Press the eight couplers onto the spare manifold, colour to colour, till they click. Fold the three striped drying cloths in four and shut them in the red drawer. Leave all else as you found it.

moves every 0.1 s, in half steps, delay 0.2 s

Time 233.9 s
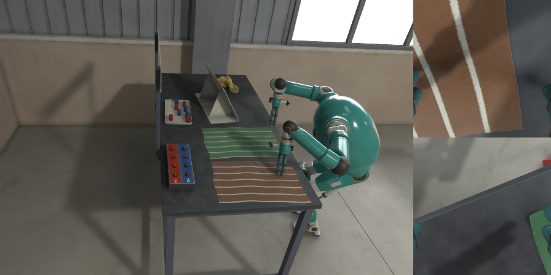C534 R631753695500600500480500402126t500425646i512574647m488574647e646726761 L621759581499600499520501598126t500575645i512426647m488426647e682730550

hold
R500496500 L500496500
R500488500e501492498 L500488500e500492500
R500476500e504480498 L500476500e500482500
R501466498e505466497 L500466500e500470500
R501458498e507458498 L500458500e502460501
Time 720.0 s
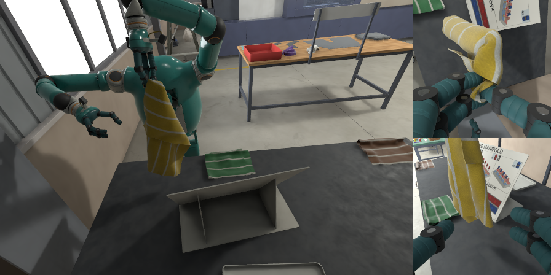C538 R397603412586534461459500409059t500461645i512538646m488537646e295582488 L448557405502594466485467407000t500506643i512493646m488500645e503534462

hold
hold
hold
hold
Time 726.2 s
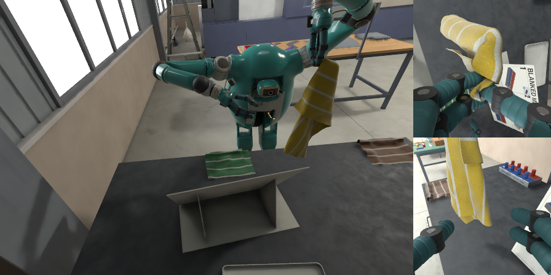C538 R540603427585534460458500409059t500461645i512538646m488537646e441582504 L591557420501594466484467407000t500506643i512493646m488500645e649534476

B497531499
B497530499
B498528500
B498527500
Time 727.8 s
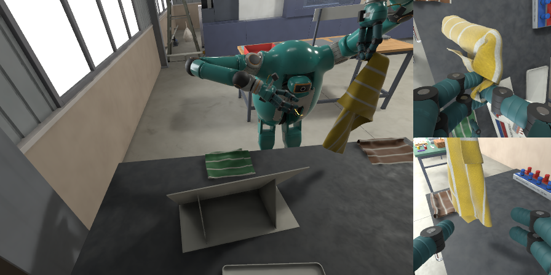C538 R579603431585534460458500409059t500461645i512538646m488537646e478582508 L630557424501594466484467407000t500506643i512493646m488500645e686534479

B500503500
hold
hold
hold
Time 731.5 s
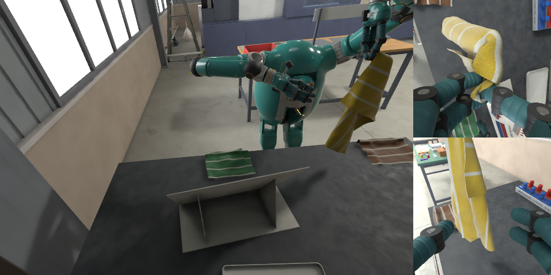C538 R590590428586531460458500409059t500461645i512538646m488537646e484580500 L632557424501594466484467407000t500506643i512493646m488500645e688534479

R504500496500498498500 L500500500500482506500
R504498494 L500500500500482508500
R506500494 L500500500500482508500
R506500494500498498500 L502500500500482506500
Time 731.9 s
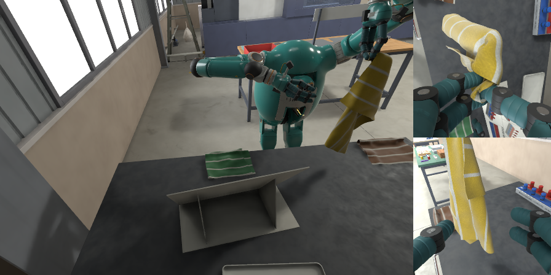C538 R590590427587530461459500409059t500461645i512538646m488537646e484581499 L632557424501594466496466406000t500506643i512493646m488500645e688534479

R506498494 L500498500500480506500
R504498494 L500500500500480508500
R504498496498498500500 L500500500500482508500
R506500496498498498500 L502500500500482508500
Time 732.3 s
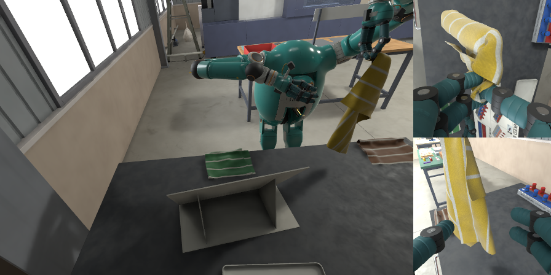C538 R592590426588529462460501408059t500461645i512538646m488537646e485582497 L632556424501594466511466407000t500506643i512493646m488500645e688534480

R506500494 L500500500500482508500
R504500494 L500500500500482506500
R504500496500498498500 L500500500500482506500
R506498496 L500500500500480508500
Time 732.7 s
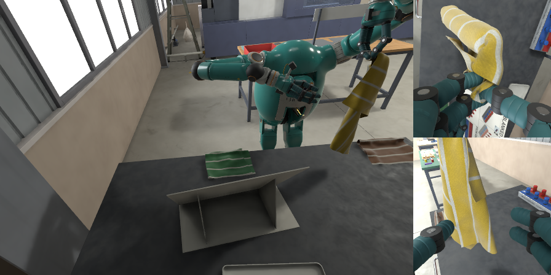C538 R593590425588528462461500408059t500461645i512538646m488537646e486583495 L632557424500594466525467409000t500506643i512493646m488500645e689534480

R506498494 L500500500500480508500
R506498494498498500500 L500498500500482506500
R504500494498498498500 L500500500500482506500
R504500494 L500500500500482508500
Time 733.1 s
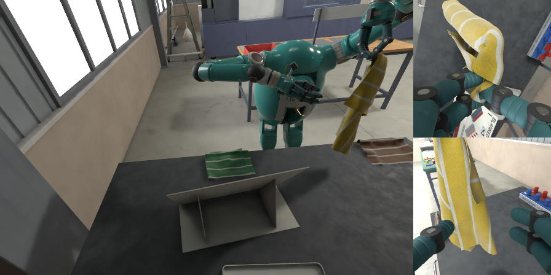C538 R594590424589527463462500408059t500461645i512538646m488537646e486585493 L632557424499594466539469414000t500506643i512493646m488500645e689533480

R506500496 L500500500500482508500
R506498496500498498500 L500500500500482508500
R504498494 L500500500500482506500
R504500494 L500500500500480506500
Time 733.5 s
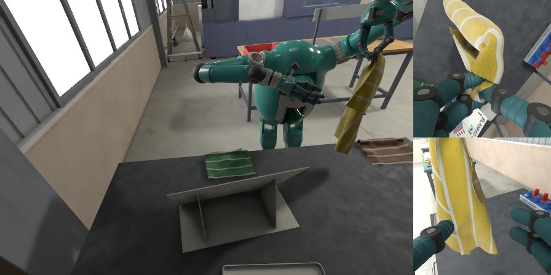C538 R595590423590526464463500407059t500461645i512538646m488537646e487586492 L632557424499594465552471420000t500506643i512493646m488501645e690533481

R506498494498500498500 L500500502500480508500
R506498494498498498500 L500500502500482508500
R506500496 L500498500500484506500
R504500496 L500500500500486506500
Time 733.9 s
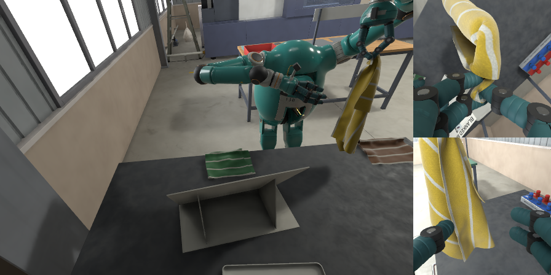C538 R596589421590524465464500407059t500461645i512538646m488537646e488587490 L632557424498594465565474428000t500506643i512493646m488500645e690533481

L500500500500488504500
L500500500
hold
hold
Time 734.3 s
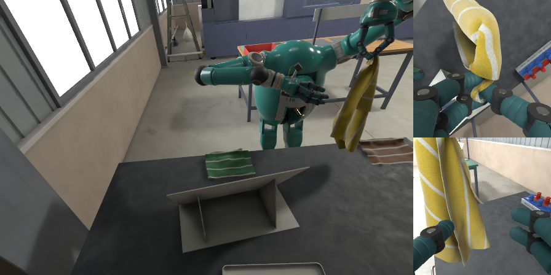C538 R597589421591524465464500407059t500461645i512538646m488537646e489588489 L632557424498594465572477435000t500506643i512493646m488501645e690533481

hold
hold
hold
hold
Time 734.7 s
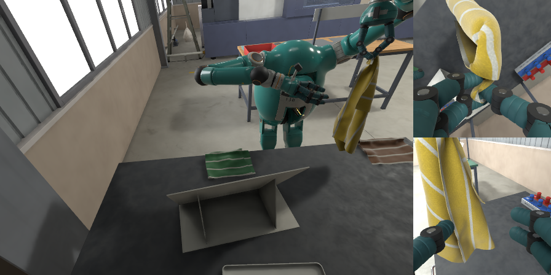C538 R597589421591524465464500407059t500461645i512538646m488537646e489588489 L632557424499594465572477435000t500506643i512493646m488501645e690533481

hold
hold
hold
hold
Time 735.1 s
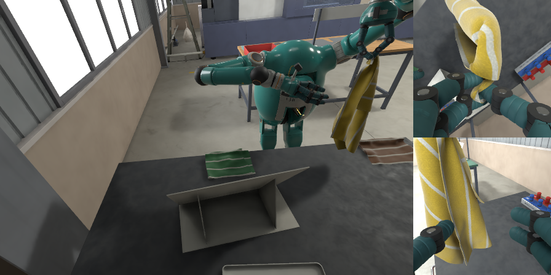C538 R597589421591524465464500407059t500461645i512538646m488537646e489588489 L632557424499594465572477435000t500506643i512493646m488501645e690533481

hold
hold
hold
hold
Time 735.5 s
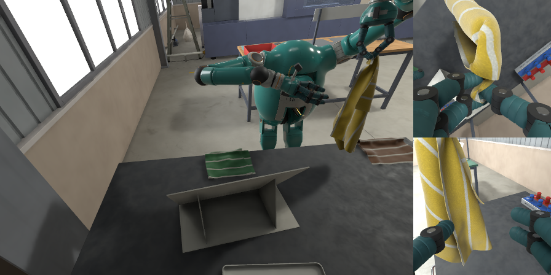C538 R597589421591524465464500407059t500461645i512538646m488537646e489588489 L632557424499594465572477435000t500506643i512493646m488501645e690533481

hold
hold
hold
hold
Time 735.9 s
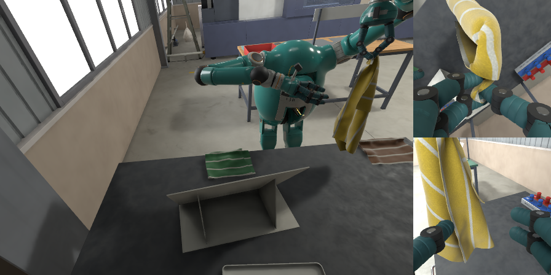C538 R597589421591524465464500407059t500461645i512538646m488537646e489588489 L632557424499594465572477435000t500506643i512493646m488501645e690533481

hold
hold
hold
hold
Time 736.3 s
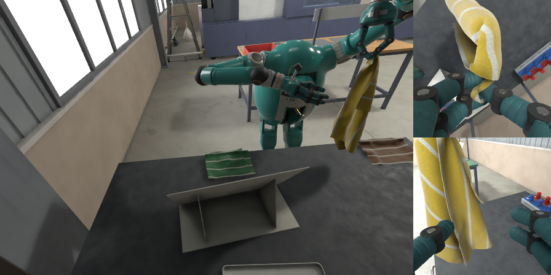C538 R597589421591524465464500407059t500461645i512538646m488537646e489588489 L632557424499594465572477435000t500506643i512493646m488501645e690533481

hold
hold
hold
hold
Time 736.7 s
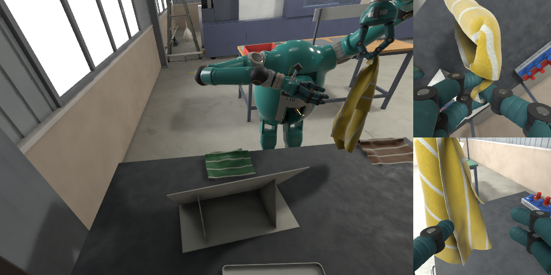C538 R597589421591524465464500407059t500461645i512538646m488537646e489588489 L632557424499594465572477435000t500506643i512493646m488501645e690533481

hold
hold
hold
hold
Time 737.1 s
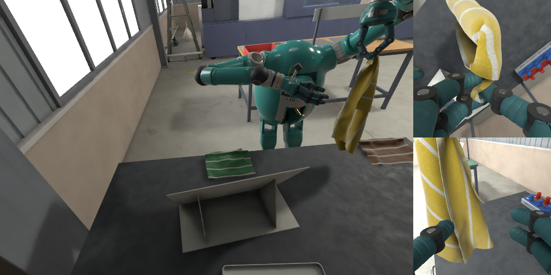C538 R597589421591524465464500407059t500461645i512538646m488537646e489588489 L632557424499594465572477435000t500506643i512493646m488501645e690533481

hold
hold
hold
hold
hold
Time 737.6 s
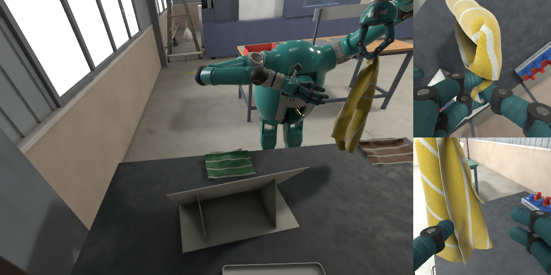C538 R597589421591524465464500407059t500461645i512538646m488537646e489588489 L632557424499594465572477435000t500506643i512493646m488501645e690533481

hold
hold
hold
hold
hold
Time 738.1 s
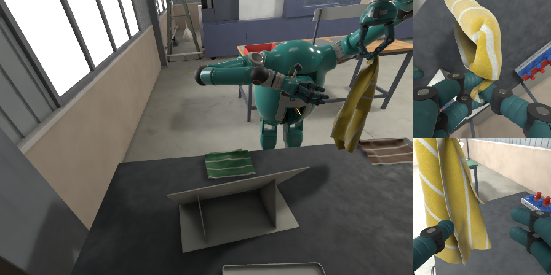C538 R597589421591524465464500407059t500461645i512538646m488537646e489588489 L632557424499594465572477435000t500506643i512493646m488501645e690533481

hold
hold
hold
hold
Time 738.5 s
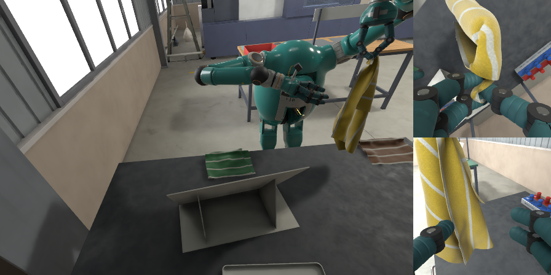C538 R597589421591524465464500407059t500461645i512538646m488537646e489588489 L632557424499594465572477435000t500506643i512493646m488501645e690533481

hold
hold
hold
hold
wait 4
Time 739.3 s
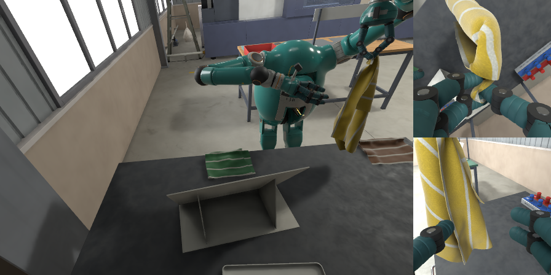C538 R597589421591524465464500407059t500461645i512538646m488537646e489588489 L632557424499594465572477435000t500506643i512493646m488501645e690533481

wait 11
R502512502t500503500i500497500m500497500
R504524506502500502500t500505500i500495500m500495500
R508538510502502504500
R508546512502502506500t500505500i500495500m500495500e496494506
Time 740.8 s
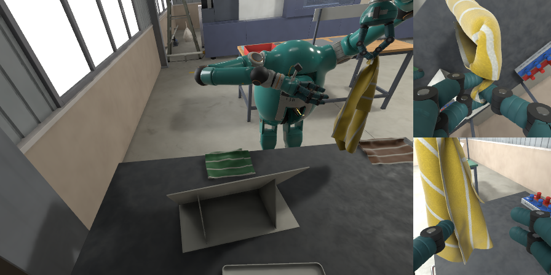C538 R597591421590525465464500407057t500462645i512537646m488536646e488588489 L632557424499594465572477435000t500506643i512493646m488501645e690533481

R508550514502502506500t500505500i500495500m500495500e498494504
R508552514502502506500i500495500e500496502
R510554514504502506500t500507499i500495499m500495499
R510552512504502506500t500501500i500498500m500499500
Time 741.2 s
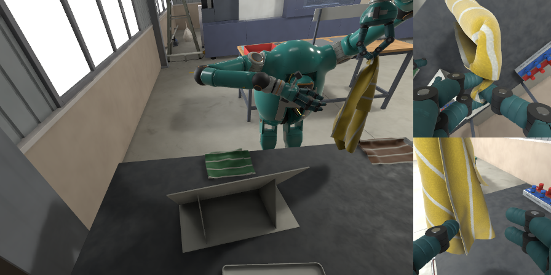C538 R599601424589529465463500407046t500468645i512531646m488531646e488587490 L632557424499594465572477435000t500506643i512493646m488501645e690533481

R512552510502502506500t500508498i500494499m500494499
R516550508502502506500t500498501i500501501m500501501
R520548506i500501501
R524548504
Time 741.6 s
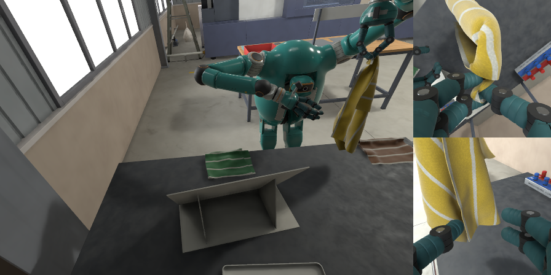C538 R602613426587533464462500408036t500474644i512527646m488527646e489587489 L632557424499594465572477435000t500506643i512493646m488501645e690533481

R526548503502500502500
R526546503502500504500
R526546503e521510472
R526544503500502502500e514548478
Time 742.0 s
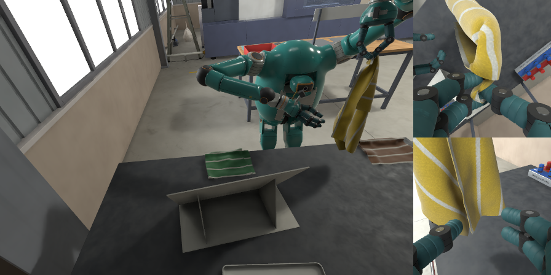C538 R607623427587535464462501408041t500470646i512529647m488529647e493585483 L632557424499594465572477435000t500506643i512493646m488501645e690533482

R520540500e508560486
R514524498500502502500e508544492
R508514500e504526496
Re502510500
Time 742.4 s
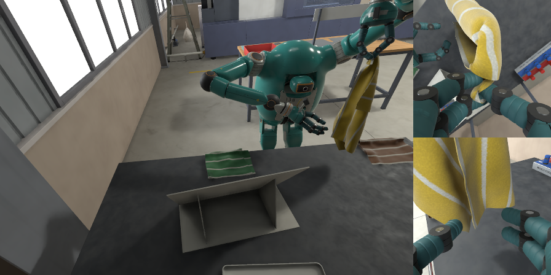C538 R612632428586536464461501408041t500470646i512529647m488529647e496595480 L632556424499594465572477435000t500506643i512493646m488501645e690532482

hold
hold
R500502500
hold
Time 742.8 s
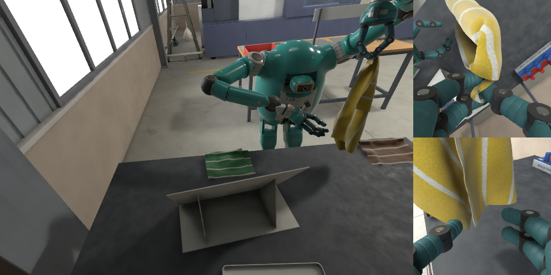C538 R613633428586537464461500408041t500470646i512529647m488529647e496596480 L632556424498594465572477435000t500506643i512493646m488501645e690532482

hold
hold
R506502498
R514504494
R524506491
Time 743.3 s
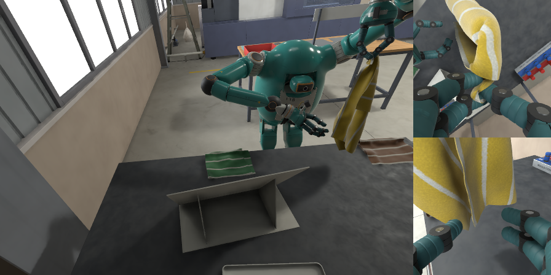C538 R613633428586537464461500408041t500470646i512529647m488529647e496597479 L632557424499594465572477435000t500506643i512493646m488501645e690532482

R530506489
R530508487
R532506489
R532508489
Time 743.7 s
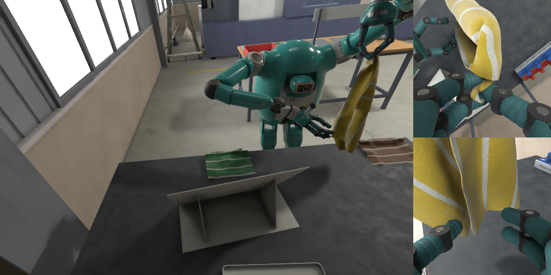C538 R619635426586537464461500408041t500470646i512529647m488529647e501602475 L632557424499594465572477435000t500506643i512493646m488501645e690532482

R530508489
R524506489
R518504492500498500500
R510502496
